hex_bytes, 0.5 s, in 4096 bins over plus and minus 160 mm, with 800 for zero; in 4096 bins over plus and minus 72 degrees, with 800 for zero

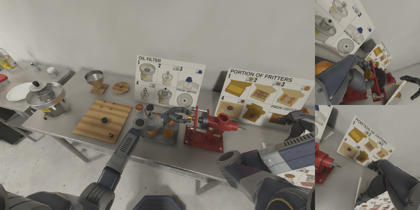R 476 456 246, 0 100 0, 42 0 91, 96, tips 15 -12 123, 21 106 124, 4 106 125, -13 107 122, -28 104 102. L 148 534 373, 97 0 -26, -25 -19 -95, 32, tips 15 -23 124, 24 -70 125, 5 -70 125, -10 -41 59, -22 -41 52. Base. Head 0 50. Camera 1527, 0 77 64, 100 0 0

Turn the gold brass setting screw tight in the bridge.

8008008008008008000008008008008008008008008008008008008008008008007F77E27FA7FF7FE2E0AA8800800800800800800800800800802805840800813841800800800800800
